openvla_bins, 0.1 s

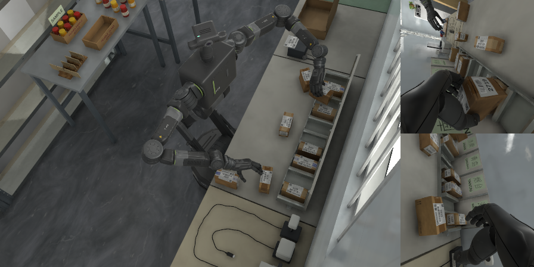R 256 210 1818, 49 75 45, 85 -53 -4, 69, tips 15 5 124, 21 89 125, 4 89 125, -12 90 121, -27 91 109. L 673 -238 2038, 52 70 49, 64 -70 32, 52, tips 16 -12 124, 22 -78 125, 4 -79 125, -12 -78 122, -27 -83 109. Base. Camera 1888, -12 -50 -86

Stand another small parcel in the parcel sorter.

128 128 128 128 128 128 184 128 128 128 128 128 128 128 128 128 128 128 128 128 128 128 139 128 135 126 122 118 99 128 128 128 128 128 128 128 128 128 128 128 128 128 128 128 128 128 128
